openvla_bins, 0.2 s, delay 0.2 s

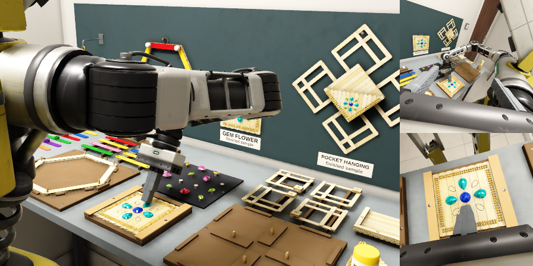R -126 154 943, -31 94 -13, -82 -20 54, 0. L -477 -224 804, 97 25 1, -4 20 -98, 110. Base. Camera 1288, 2 -95 -32

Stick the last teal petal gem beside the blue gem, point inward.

130 121 131 128 145 134 50 128 128 128 128 128 128 255 128 128 128
